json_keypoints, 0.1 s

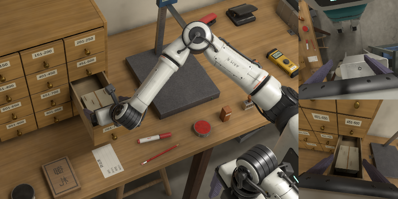R 446 -609 230, 0 -72 -69, -100 0 0, 118. L 372 -20 473, 0 0 -100, 0 100 0, 128. Camera 785 246 1477, -31 -52 -79, -89 45 6
{"right": {"points": [445.6, -522.1, 313.0, 514.9, -608.7, 230.0, 376.4, -608.8, 230.0]}, "left": {"points": [372.2, -19.9, 593.1, 372.2, 54.2, 473.2, 372.2, -93.8, 473.1]}}

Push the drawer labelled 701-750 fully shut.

{"right": {"points": [444.5, -484.7, 326.3, 496.3, -570.9, 244.3, 397.8, -573.8, 244.4]}, "left": {"points": [372.2, -19.7, 593.2, 372.2, 54.3, 473.2, 372.2, -93.7, 473.2]}}
